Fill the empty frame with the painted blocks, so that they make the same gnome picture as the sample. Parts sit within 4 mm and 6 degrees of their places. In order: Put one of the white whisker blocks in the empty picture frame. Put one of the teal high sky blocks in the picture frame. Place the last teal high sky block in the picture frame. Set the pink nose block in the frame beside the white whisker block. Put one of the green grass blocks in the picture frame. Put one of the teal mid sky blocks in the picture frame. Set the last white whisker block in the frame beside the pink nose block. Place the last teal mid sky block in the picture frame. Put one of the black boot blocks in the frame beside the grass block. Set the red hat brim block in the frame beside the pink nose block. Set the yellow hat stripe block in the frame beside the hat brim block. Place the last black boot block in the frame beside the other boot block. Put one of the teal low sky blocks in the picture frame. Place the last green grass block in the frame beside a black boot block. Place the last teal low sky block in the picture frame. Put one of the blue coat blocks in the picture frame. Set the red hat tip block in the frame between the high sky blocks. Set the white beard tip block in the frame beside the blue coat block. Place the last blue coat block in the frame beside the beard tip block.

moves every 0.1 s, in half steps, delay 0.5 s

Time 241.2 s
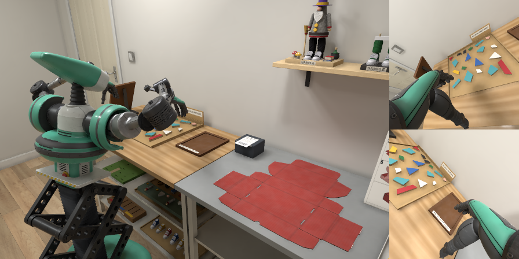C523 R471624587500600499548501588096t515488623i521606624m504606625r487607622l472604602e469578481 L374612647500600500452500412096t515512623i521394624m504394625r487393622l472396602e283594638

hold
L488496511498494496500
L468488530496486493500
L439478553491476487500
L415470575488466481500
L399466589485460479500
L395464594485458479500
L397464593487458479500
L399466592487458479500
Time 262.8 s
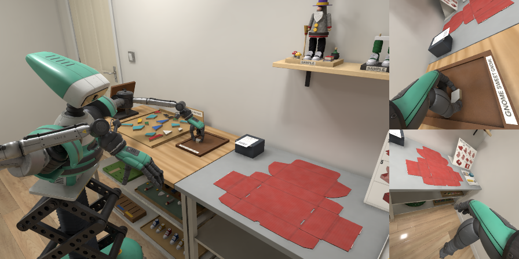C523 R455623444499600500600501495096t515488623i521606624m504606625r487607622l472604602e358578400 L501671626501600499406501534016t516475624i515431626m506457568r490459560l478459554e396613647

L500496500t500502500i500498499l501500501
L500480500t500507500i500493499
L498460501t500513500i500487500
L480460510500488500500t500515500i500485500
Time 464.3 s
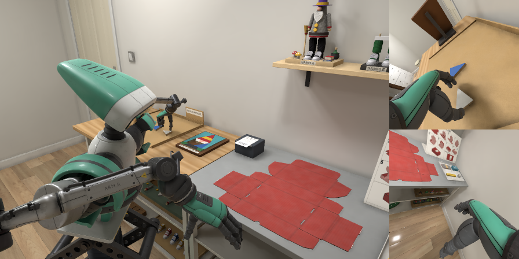C523 R507623383499600500600501491096t515488623i521606624m504606625r487607622l472604602e409578343 L452665662500600500577500436061t515491624i524415625m506415625r490460566l479461559e412598587

L502500499
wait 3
L499514498
L499526498
L502530499e500514500
L500524500e500512500
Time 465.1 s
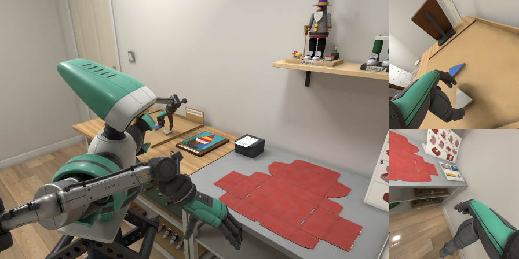C523 R507623383499600500600501491096t515488623i521606624m504606625r487607622l472604602e409578343 L452666662500600500577500436061t515491624i524415625m506415625r490460566l479461559e412598587

L500516500
L500508500
hold
hold
hold
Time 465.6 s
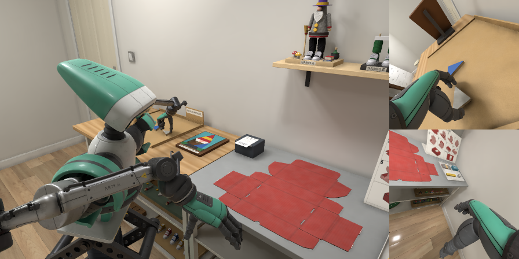C523 R507624383499600500600501491096t515488623i521606624m504606625r487607622l472604602e409578343 L452670661500600500577500436061t515491624i524415625m506415625r490460566l479461559e413599587

Lt500493500i500506500m500506500
Lt500488500i500512500m500511500
Lt500487500i500513500m500512500
Lt501499500i499501500m500501500
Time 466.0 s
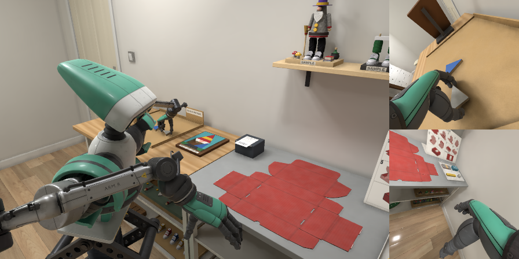C523 R507623383499600500600501491096t515488623i521606624m504606625r487607622l472604602e409578343 L452672661500600500577500436061t515491624i524415625m506415625r490460566l479461559e413600587

Lt501496499i499500500m500500499r500500499l500500499
Lt501491499i499502500m500502499r500500497l501500497
L500490500t501490499m500504499
L500474500t501489499i499506500m500506499r500500497l501499497
L504466496499510498500t501489499i499507499m500507499r500500497l501499497
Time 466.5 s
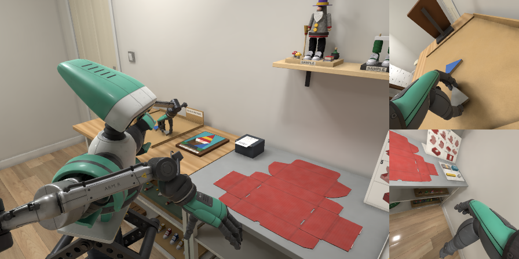C523 R507623383499600500600501491096t515488623i521606624m504606625r487607622l472604602e409578343 L452672661500600500577500436044t514484625i525425625m506424626r490460566l479461559e413600587

L515472486499528498500
L526480476500546500500t500489498i499507499r500500497l500500498
L533486468500556500500l500500498
L538486465500562500500r500499497
